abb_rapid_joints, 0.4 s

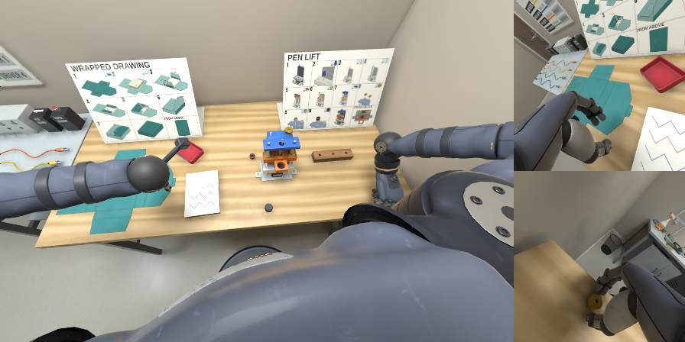R joints 82 91 -130 102 -88 82 16, 166 -516 17, -7 0 -100, -99 10 7, 36, tips 15 21 124, 23 72 126, 6 72 126, -10 40 66, -21 40 59. L joints 82 37 -107 127 43 -101 130, 440 159 132, 0 0 -100, -80 -60 0, 30, tips 15 -24 124, 24 -70 125, 6 -69 125, -10 -40 67, -21 -39 60. Torso joints 749. Base. Head -21 61. Camera 112 -24 642, 46 -18 -87, -36 -93 0
T_ROB_R: MoveAbsJ [82.1,90.5,-130.5,102.1,-88.4,82.1,15.6], vmax, fine, tool0;
T_ROB_R: g_MoveTo 35.5;
T_ROB_R: Set_thumb [15.3,21.4,124.3];
T_ROB_R: Set_index [23.5,71.7,125.6];
T_ROB_R: Set_middle [6.5,72.2,125.7];
T_ROB_R: Set_ring [-10.2,40.4,65.7];
T_ROB_R: Set_little [-21.0,39.5,59.2];
T_ROB_L: MoveAbsJ [81.8,37.5,-106.8,126.6,42.9,-100.5,129.9], vmax, fine, tool0;
T_ROB_L: g_MoveTo 30.4;
T_ROB_L: Set_thumb [14.7,-24.0,124.3];
T_ROB_L: Set_index [23.5,-69.6,125.3];
T_ROB_L: Set_middle [6.1,-69.3,125.4];
T_ROB_L: Set_ring [-9.7,-40.1,66.6];
T_ROB_L: Set_little [-21.5,-39.2,59.8];
Set_torso [748.5];
Set_base [0.0,0.0,0.0];
Set_head [-21.3,60.6];

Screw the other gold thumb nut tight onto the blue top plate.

T_ROB_R: MoveAbsJ [82.2,90.7,-130.4,102.2,-88.5,82.1,15.6], vmax, fine, tool0;
T_ROB_R: g_MoveTo 26.9;
T_ROB_R: Set_thumb [15.3,25.9,124.3];
T_ROB_R: Set_index [23.5,66.2,125.6];
T_ROB_R: Set_middle [6.5,66.7,125.7];
T_ROB_R: Set_ring [-10.3,40.3,65.5];
T_ROB_R: Set_little [-21.4,39.5,58.6];
T_ROB_L: g_MoveTo 30.5;
T_ROB_L: Set_thumb [15.4,-23.5,124.3];
T_ROB_L: Set_index [23.6,-69.6,125.3];
T_ROB_L: Set_middle [5.4,-69.4,125.2];
T_ROB_L: Set_ring [-10.0,-40.2,66.9];
T_ROB_L: Set_little [-21.3,-39.2,59.9];
Set_head [-21.2,60.6];
